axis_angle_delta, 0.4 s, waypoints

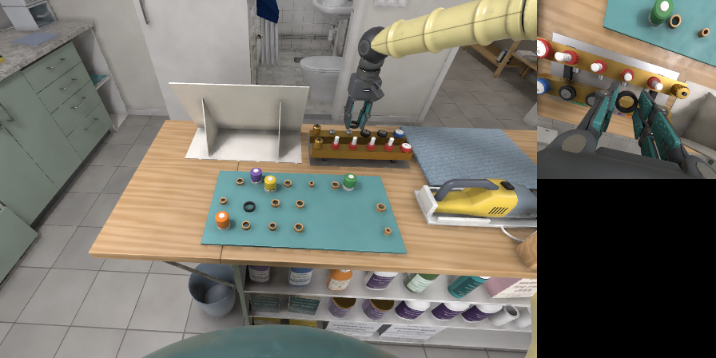R 853 -317 143, -1 1 -100, 8 100 0, 33. Base. Camera 131 -4 622, 70 -3 -72, -4 -100 0

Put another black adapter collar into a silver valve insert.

position: 4.2 -1.0 -0.8; rotation: -0.63 -0.77 0.04 0.8; gripper: 0.0
base: 0.0 0.0 0.0
